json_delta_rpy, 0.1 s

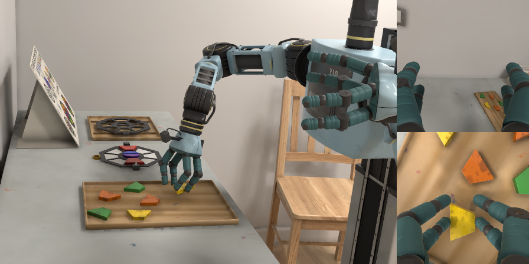R 428 -139 52, 24 17 -96, 48 -88 -4, 28, tips 19 -23 130, 19 21 130, -19 25 130, -19 -26 131. L 371 425 427, 89 -46 -7, -41 -85 34, 112, tips 19 66 131, 19 -66 131, -19 -66 131, -19 66 131. Base. Camera 748 1158 585, -26 -92 -28, -97 25 7

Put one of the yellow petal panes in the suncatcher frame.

{"right": {"position": {"x": 5.0, "y": -11.7, "z": 1.5}, "rotation": {"roll": 0.0, "pitch": 1.3, "yaw": -3.9}}}
